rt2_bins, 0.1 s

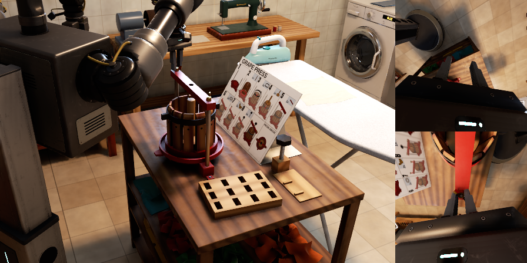R 604 -33 1112, -1 0 -100, -96 29 0, 16. L 451 312 1148, 0 0 -100, 96 29 0, 44. Base. Camera -596 -897 1681, 73 47 -50, 54 -84 1

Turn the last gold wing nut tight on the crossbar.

0 128 128 128 128 128 138 194 128 128 128 128 128 128 154 128 128 128
